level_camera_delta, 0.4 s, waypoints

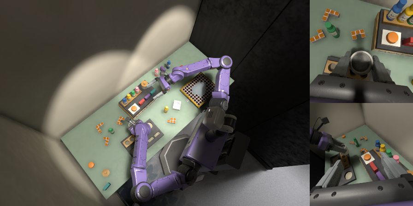R 37 1185 553, -79 45 -43, -42 11 90, 94. L -94 1293 350, -37 85 37, 71 0 71, 51. Base. Camera 1444, 4 93 37, 100 -5 0

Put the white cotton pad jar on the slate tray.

R500500500 L596542529501518499495 B500500500
